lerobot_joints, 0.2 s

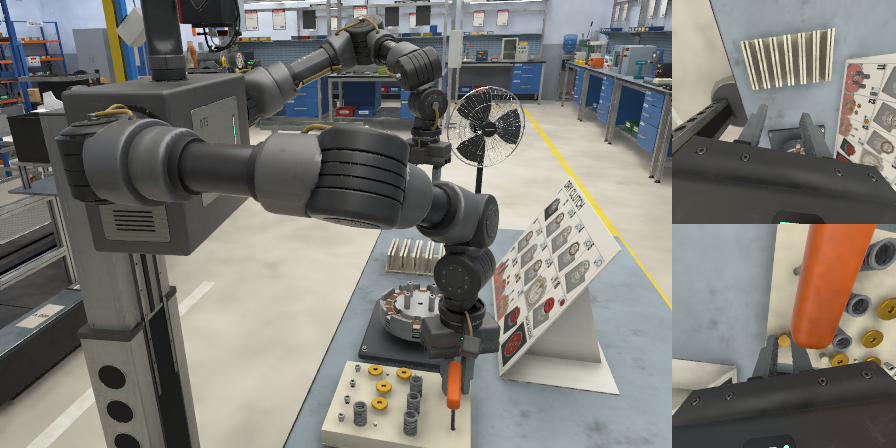R joints 94 20 -119 83 -63 7 47, 572 -203 44, 0 0 -100, -96 -29 0, 18. L joints 119 34 -120 106 -71 19 43, 520 277 222, 0 0 -100, 90 -43 0, 46. Torso joints 817. Base. Camera 493 -869 575, -15 92 -36, 99 15 -2
{"right_j1.pos": 93.8, "right_j2.pos": 20.0, "right_j3.pos": -119.1, "right_j4.pos": 83.3, "right_j5.pos": -62.9, "right_j6.pos": 6.7, "right_j7.pos": 47.1, "right_grip.pos": 17, "left_j1.pos": 118.6, "left_j2.pos": 34.3, "left_j3.pos": -120.2, "left_j4.pos": 105.7, "left_j5.pos": -71.1, "left_j6.pos": 18.9, "left_j7.pos": 42.8, "left_grip.pos": 41, "t1.pos": 816.5, "forward.pos": 0.0, "left.pos": 0.0, "turn_left.pos": 0.0}

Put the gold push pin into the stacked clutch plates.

{"right_j1.pos": 93.8, "right_j2.pos": 20.0, "right_j3.pos": -119.1, "right_j4.pos": 83.3, "right_j5.pos": -62.9, "right_j6.pos": 6.8, "right_j7.pos": 47.1, "right_grip.pos": 0, "left_j1.pos": 118.6, "left_j2.pos": 34.3, "left_j3.pos": -120.2, "left_j4.pos": 105.7, "left_j5.pos": -71.1, "left_j6.pos": 19.0, "left_j7.pos": 42.8, "left_grip.pos": 41, "t1.pos": 816.6, "forward.pos": 0.0, "left.pos": 0.0, "turn_left.pos": 0.0}
